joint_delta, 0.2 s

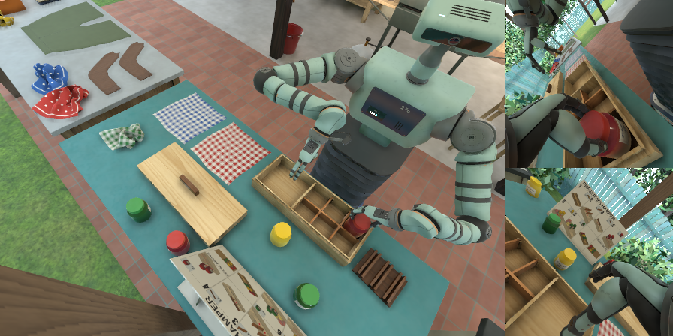R joints 78 54 -57 130 93 -121 127, 456 -104 980, 0 0 -100, 100 0 0, 81, tips 13 -10 103, 18 89 104, 3 90 105. L joints 35 44 -16 118 112 -107 3, 418 157 892, 0 0 -100, -14 99 0, 48, tips 13 -12 105, 17 -72 106, 3 -73 105. Torso joints 218. Base. Camera 934 40 1646, -44 -33 -83, -68 73 7

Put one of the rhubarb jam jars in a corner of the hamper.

L493496499500492503494485t503462486i499526495m501515497
